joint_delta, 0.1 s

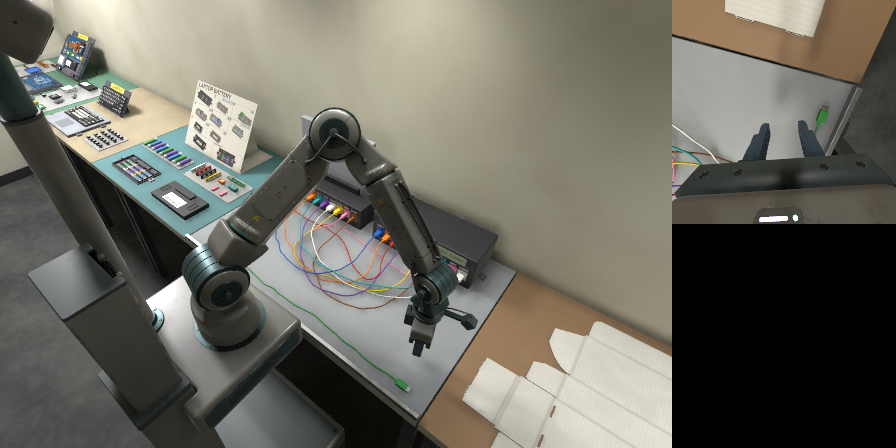R joints 15 46 -51 116 53 45 -26, 323 -369 84, 0 0 -100, -95 -31 0, 40. Torso joints 543. Base. Camera -180 -532 890, 58 49 -66, 64 -77 -1

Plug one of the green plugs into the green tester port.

R533509481522525500528500 B500500500
